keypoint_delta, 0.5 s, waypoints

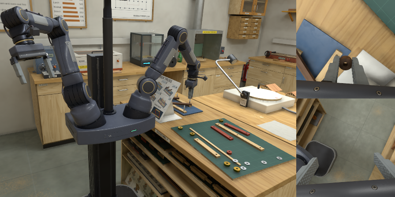R -398 233 852, 36 91 -20, -48 0 -88, 110. L 321 523 1572, 0 100 0, -48 0 -88, 23. Base. Camera 675, 1 33 94, 100 -4 0

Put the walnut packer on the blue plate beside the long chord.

R501500498 L501500499505500508495500490 B450500500
